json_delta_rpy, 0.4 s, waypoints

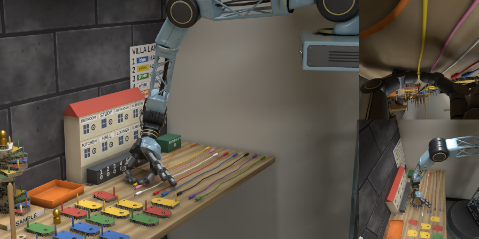R 723 -89 10, 10 64 -76, -95 29 12, 3, tips 0 -15 159, 30 131 151, 0 11 161, -30 125 157. Base. Camera 234 1792 709, 17 -96 -23, -98 -17 0

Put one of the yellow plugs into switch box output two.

{"arm": {"position": {"x": -0.1, "y": -1.0, "z": 2.5}, "rotation": {"roll": 0.0, "pitch": -0.1, "yaw": 0.0}, "grip": 0.00, "thumb": {"thumb_x": 0.0, "thumb_y": 18.3, "thumb_z": -12.7}, "index": {"index_x": 0.0, "index_y": -4.0, "index_z": 4.3}, "middle": {"middle_x": 0.0, "middle_y": -27.8, "middle_z": -19.6}, "ring": {"ring_x": 0.0, "ring_y": 2.2, "ring_z": -1.0}}, "base": {"forward": 0.2, "left": 0.0, "turn_left": 0.0}}
